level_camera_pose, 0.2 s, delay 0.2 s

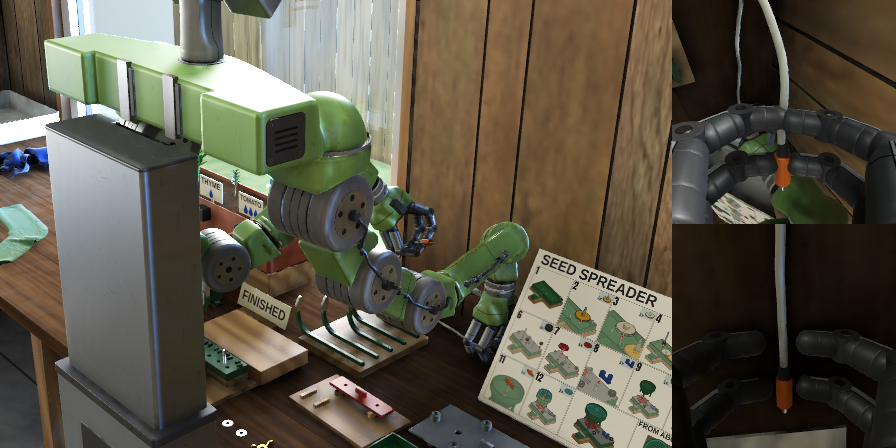R 337 980 1613, 0 100 0, 80 0 61, 19, tips 19 -19 130, 18 16 129, -18 16 129, -18 -16 129. L 193 781 1717, 65 74 13, 55 -59 59, 0, tips 18 5 129, 18 -5 131, -18 -11 129, -18 10 129. Base. Camera 1798, 1 40 92, 100 -2 0
R584745653500600500580500561019t500500500i500500500m500500500r500500500 L548695679565574513555441559000t500500500i500500500m500500500r500500500 B500500500

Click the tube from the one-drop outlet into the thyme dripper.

R584745653500600501580500561010t500505501i500495501m500496501r500504501 Lt501480483i500530468m500531474r500470473
